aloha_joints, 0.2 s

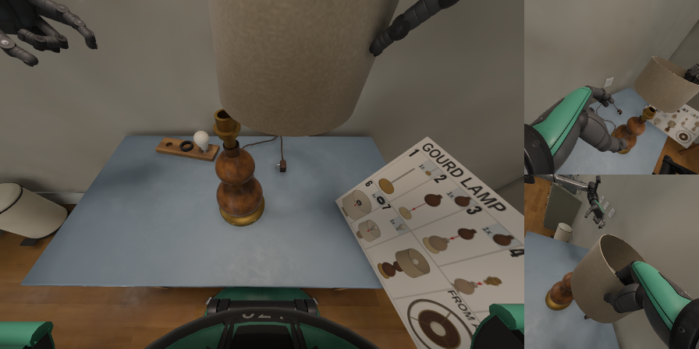R joints 114 72 -62 126 115 -69 8, 374 -122 488, 15 22 -96, 55 79 26, 0, tips 16 40 124, 22 54 125, 3 50 125, -13 50 122, -27 58 109. L joints 98 78 -69 82 144 -83 5, 469 321 451, -35 -74 -57, -91 42 0, 75, tips 15 -2 124, 24 -91 125, 7 -92 125, -10 -40 66, -21 -39 60. Torso joints 228. Base. Head 0 45. Camera 142 0 550, 60 0 -80, 0 -100 0
[1.714, 1.369, -1.202, 1.425, 2.514, -1.446, 0.087, 0.78, 0.015, -0.002, 0.124, 0.024, -0.091, 0.125, 0.007, -0.092, 0.125, -0.010, -0.040, 0.066, -0.021, -0.039, 0.060, 1.986, 1.262, -1.076, 2.196, 2.016, -1.197, 0.144, 0.00, 0.016, 0.040, 0.124, 0.022, 0.054, 0.125, 0.003, 0.050, 0.125, -0.013, 0.050, 0.122, -0.027, 0.058, 0.109, 0.228, 0.000, 0.000, 0.000, 0.001, 0.785]

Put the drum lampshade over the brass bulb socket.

[1.713, 1.369, -1.202, 1.423, 2.514, -1.446, 0.087, 0.79, 0.015, -0.002, 0.124, 0.024, -0.092, 0.125, 0.007, -0.092, 0.125, -0.010, -0.040, 0.066, -0.021, -0.039, 0.060, 1.972, 1.145, -1.053, 2.131, 2.094, -1.200, 0.050, 0.00, 0.017, 0.077, 0.103, 0.020, 0.033, 0.115, 0.005, 0.039, 0.119, -0.012, 0.046, 0.120, -0.027, 0.058, 0.109, 0.228, 0.000, 0.000, 0.000, 0.002, 0.784]
